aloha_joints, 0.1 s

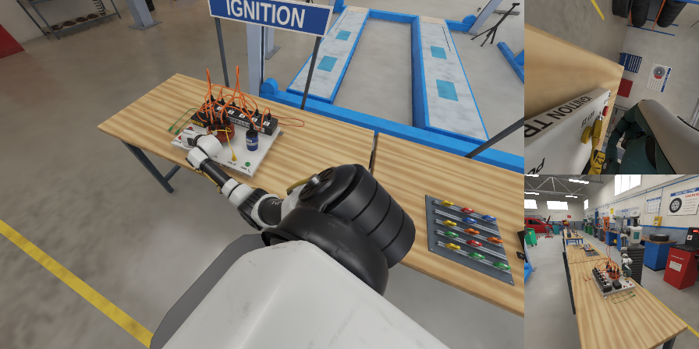R joints 26 5 69 -2 -26 -66, 675 -330 70, 62 -63 -47, 71 70 0, 0, tips 17 39 107, 19 51 107, 7 44 72, -10 40 64, -21 39 58. Torso joints 374. Base. Head -50 55. Camera 48 -59 664, 35 -44 -83, -76 -64 2
[0.456, 0.089, 1.204, -0.028, -0.458, -1.148, 0.00, 0.017, 0.039, 0.107, 0.019, 0.051, 0.107, 0.007, 0.044, 0.072, -0.010, 0.040, 0.064, -0.021, 0.039, 0.058, 0.374, 0.000, 0.000, 0.000, -0.871, 0.961]

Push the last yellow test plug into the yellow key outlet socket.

[0.456, 0.089, 1.204, -0.028, -0.458, -1.148, 0.00, 0.017, 0.039, 0.105, 0.019, 0.051, 0.106, 0.007, 0.044, 0.070, -0.010, 0.040, 0.062, -0.021, 0.039, 0.057, 0.374, 0.000, 0.000, 0.000, -0.871, 0.961]
